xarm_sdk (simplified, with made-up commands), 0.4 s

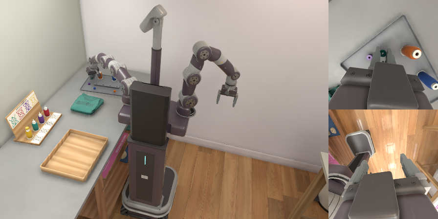R 170 -426 280, 0 0 -100, 0 -100 0, 94. L 484 688 49, 26 30 -92, 76 -65 0, 19. Base. Camera -1285 -294 1316, 76 14 -63, 24 -97 7
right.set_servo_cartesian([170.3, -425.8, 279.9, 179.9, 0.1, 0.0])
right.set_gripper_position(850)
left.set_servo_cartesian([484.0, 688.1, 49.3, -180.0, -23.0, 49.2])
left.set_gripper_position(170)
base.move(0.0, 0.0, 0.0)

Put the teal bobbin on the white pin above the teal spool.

right.set_servo_cartesian([169.8, -426.3, 279.8, 180.0, 0.1, 0.0])
left.set_servo_cartesian([417.8, 690.4, 116.5, -179.7, -22.7, 53.4])
left.set_gripper_position(118)
base.move(0.0, 0.1, 0.0)
